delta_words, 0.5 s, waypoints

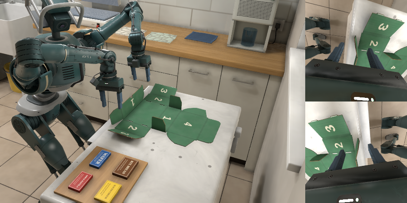R -140 651 1086, 10 99 -11, -93 13 35, 66. L -23 650 1363, 16 99 0, 90 -15 -42, 66. Base. Camera 748, 3 50 87, 100 -5 0

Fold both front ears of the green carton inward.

R right 13 down 37 near 5 tipnear 1 cw 1 tipright 4 close 34 L right 19 down 39 near 2 tipnear 2 cw 2 tipright 4 close 34 B500500500
